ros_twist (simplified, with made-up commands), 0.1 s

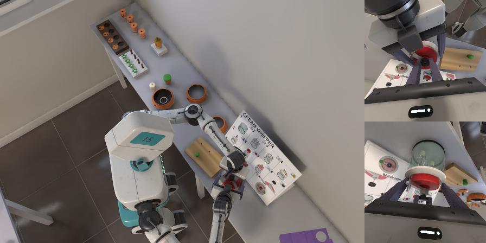R 455 -100 942, 42 59 -69, -82 57 0, 111. L 456 -103 992, 0 0 -100, -69 73 0, 27. Base. Camera 227 -503 2479, 4 46 -89, 97 -24 -8

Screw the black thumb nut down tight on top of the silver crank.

right_twist: {linear: {x: 0.000, y: 0.000, z: 0.000}, angular: {x: 0.00, y: 0.00, z: 0.00}}
right_gripper: {position: 0.111}
left_twist: {linear: {x: 0.000, y: 0.000, z: 0.000}, angular: {x: 0.00, y: 0.00, z: -2.09}}
left_gripper: {position: 0.024}
cmd_vel: {linear: {x: 0.000, y: 0.000}, angular: {z: 0.00}}
